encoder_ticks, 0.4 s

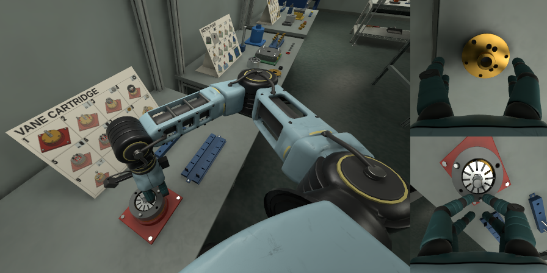R joints 85 29 -89 120 -95 91 -81, 350 -39 121, 0 0 -100, 99 -14 0, 13, tips 18 -15 131, 19 14 131, -19 15 131, -19 -15 131. L joints 89 108 -106 107 -95 73 -46, 305 535 47, 0 0 -100, 70 -72 0, 112, tips 18 66 131, 19 -66 132, -19 -66 132, -19 66 131. Torso joints 675. Base. Camera 116 -43 571, 53 -38 -76, -58 -81 0
3012,2383,1033,3412,968,3078,1122,13,18,-15,131,19,14,131,-19,15,131,-19,-15,131,3057,3277,845,3270,969,2882,1527,112,18,66,131,19,-66,132,-19,-66,132,-19,66,131,675,0,0,2048

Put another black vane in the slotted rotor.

2989,2587,1010,3524,934,3052,1378,13,18,-15,131,19,14,131,-19,15,131,-19,-14,131,3057,3278,845,3271,969,2882,1528,112,19,66,131,19,-67,132,-19,-66,132,-19,66,131,675,0,0,2048
